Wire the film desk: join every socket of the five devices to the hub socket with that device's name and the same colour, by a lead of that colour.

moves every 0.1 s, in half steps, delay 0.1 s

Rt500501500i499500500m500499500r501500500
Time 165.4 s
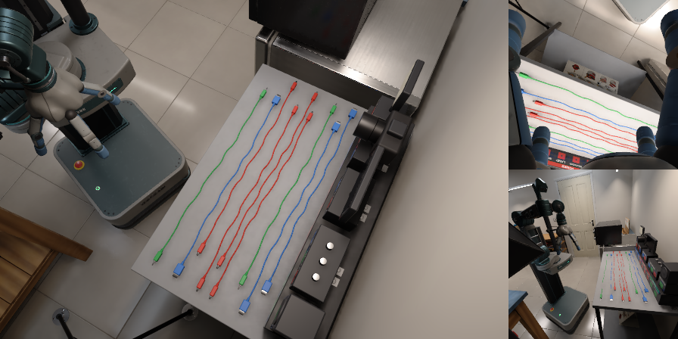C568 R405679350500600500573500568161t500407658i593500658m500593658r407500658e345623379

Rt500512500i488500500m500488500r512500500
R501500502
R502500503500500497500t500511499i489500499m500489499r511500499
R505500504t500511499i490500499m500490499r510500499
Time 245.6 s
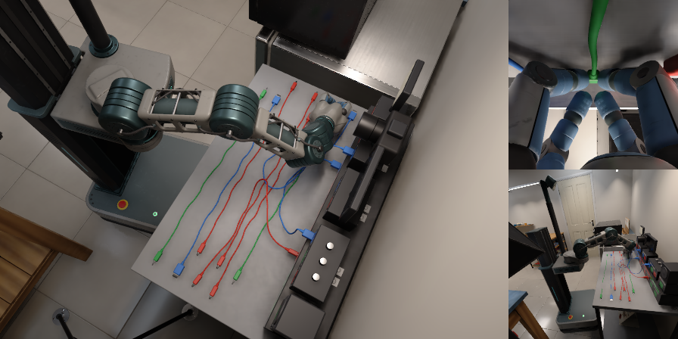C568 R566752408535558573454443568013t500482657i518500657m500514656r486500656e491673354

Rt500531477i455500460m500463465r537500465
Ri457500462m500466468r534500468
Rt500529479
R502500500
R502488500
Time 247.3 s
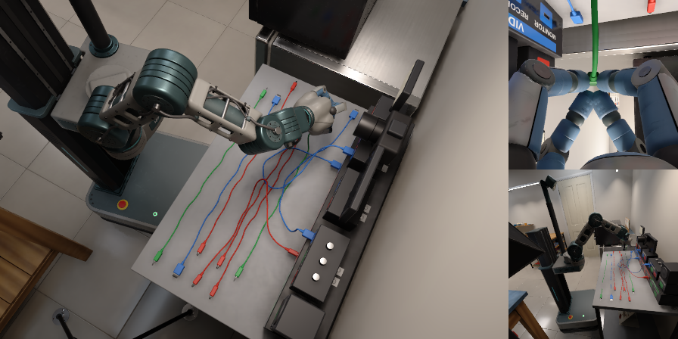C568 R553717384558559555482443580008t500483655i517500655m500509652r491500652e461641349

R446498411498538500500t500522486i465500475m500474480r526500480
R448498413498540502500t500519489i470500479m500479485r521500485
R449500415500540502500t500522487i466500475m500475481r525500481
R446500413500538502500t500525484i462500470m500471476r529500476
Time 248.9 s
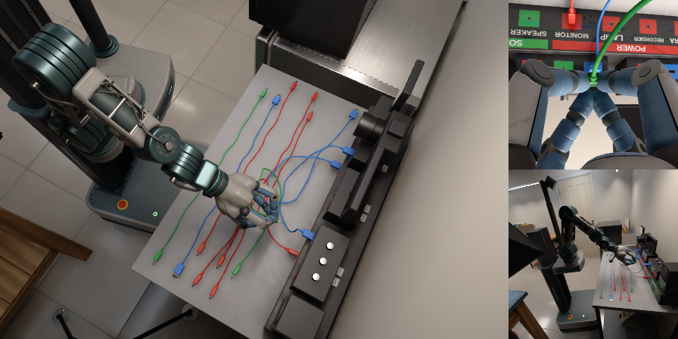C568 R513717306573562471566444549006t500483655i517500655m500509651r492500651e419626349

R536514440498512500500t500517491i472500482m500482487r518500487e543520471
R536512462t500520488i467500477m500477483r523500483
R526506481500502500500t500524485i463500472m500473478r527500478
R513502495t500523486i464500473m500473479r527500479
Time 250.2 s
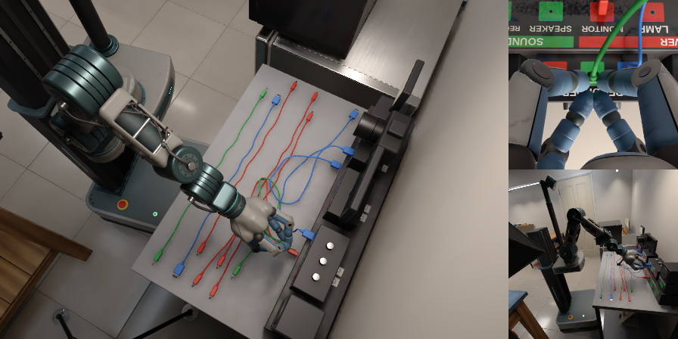C568 R521721294571562465570444544008t500483655i517500656m500509652r491500652e430631342

R513516493
R511510493
R512506495
R512502495
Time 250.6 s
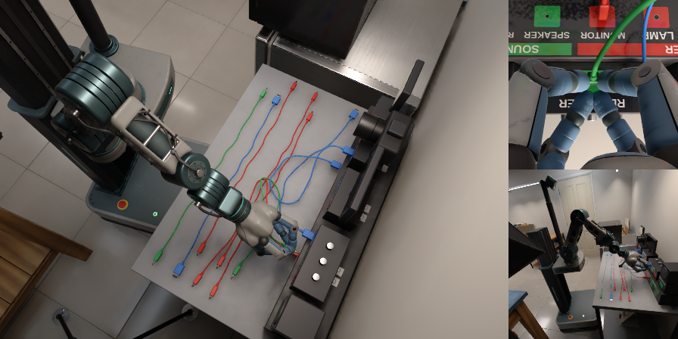C568 R524725292571562465570444544008t500483655i517500656m500509652r491500652e434633340

R510500495
R510500495
R510500495
R513502495
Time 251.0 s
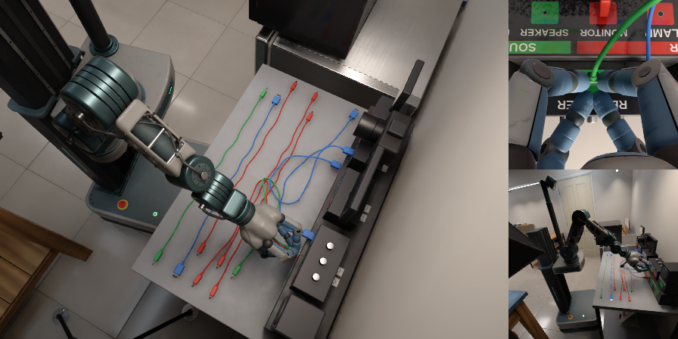C568 R526725291571562465570444544008t500483655i517500656m500509652r491500652e436634339

R515502492
R519502490
R521502490498500498500t500516492i473499483m500483488r517500488
R523500489t500519489i469499478m500478484r522500484
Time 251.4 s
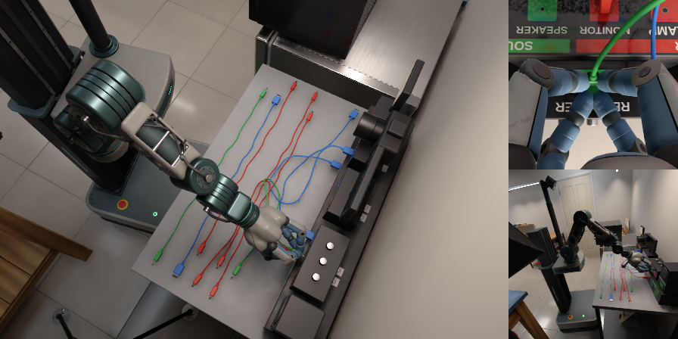C568 R529726290570562465571444543008t500483655i517500656m500509652r491500652e438635338

R525500487498500496500t500522487i465499474m500474480r526500480
R523500489t500526483i462500470m500471476r529500476
Rt500528480i459500465m500468471r532500471
Rt500529479i457500462m500466468r534500468
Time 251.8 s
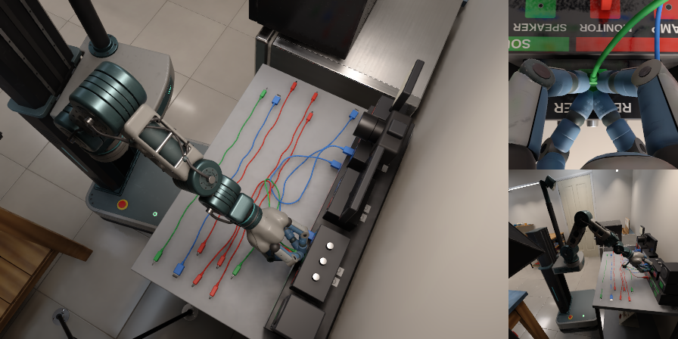C568 R530726289570562465571444544006t500484654i516500655m500508651r492500651e440636337

Ri457500463m500466469
Rr533500469
R519498490t500523486i466500474m500473478r527500478
R510498495t500508496i487500493m500490494r510500494
R500500500t500499500i501500500m500501500r499500500
R498500502t500497500i503500500m500503500r497500500
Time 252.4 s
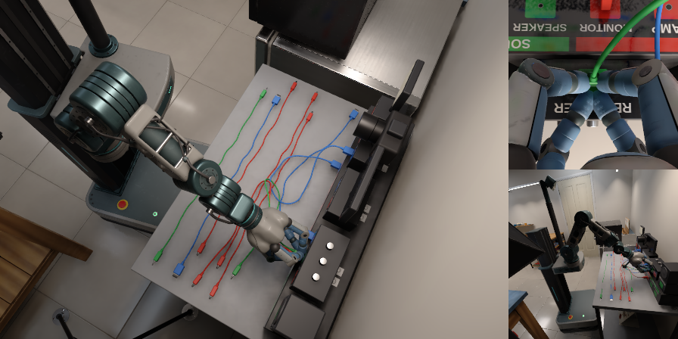C568 R530726289571561465570444544007t500483654i517500655m500509652r491500652e439635338

R496502504t500496500i504500500m500504500r496500500
R487500509t500491501i509500501m500512502r488500502
R475494515t500489502i511500502m500514504r486500504
R456486525t500490502i507500502m500513504r487500504
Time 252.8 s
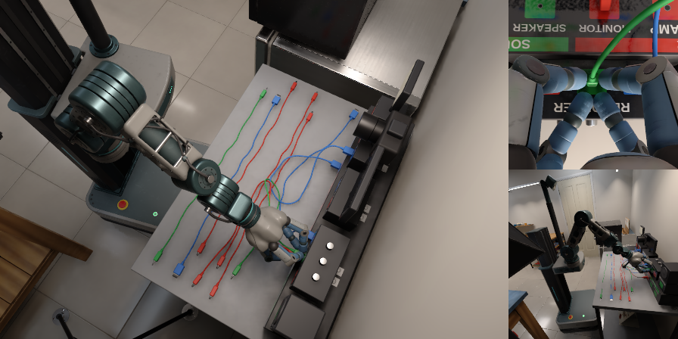C568 R529726290571560464570444544020t500477655i523500655m500515653r485500653e438635338

R443482536t500497502m500508503r492500503
R448478560t500501501m500505502r495500502
R468476582502500502500
R506482594502500504500
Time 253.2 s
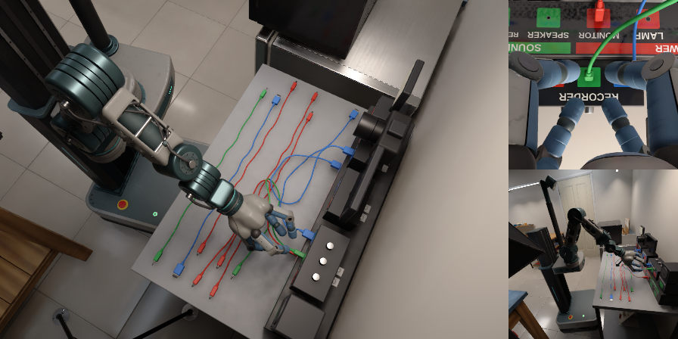C568 R518722298572560464570443544040t500469658i530500657m500528657r472500657e429629344

R538488594m500501500r499500500
R556494595500500504500
R560496594500502504500
R560500592502502504500
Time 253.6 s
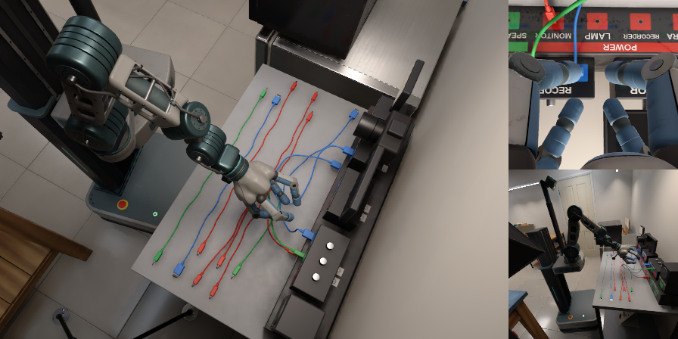C568 R524719318570562465571444544040t500470657i530500657m500529657r471500657e431626354

R560504592e552508539
R558508592500500502500e555512540
R558512592500500502500
R558516592500500504500
